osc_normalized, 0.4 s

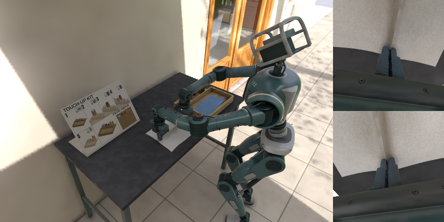R 492 80 21, -1 -1 -100, 94 -33 0, 2. L 564 290 22, 0 0 -100, -94 34 0, 3. Base. Camera 88 1220 1014, 33 -72 -60, -91 -41 -1

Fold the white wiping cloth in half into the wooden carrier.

[-0.004, -0.005, 0.544, 0.000, 0.000, 0.000, 0.95, 0.002, -0.003, 0.544, -0.001, -0.005, 0.000, 0.93, 0.000, 0.000, 0.000]
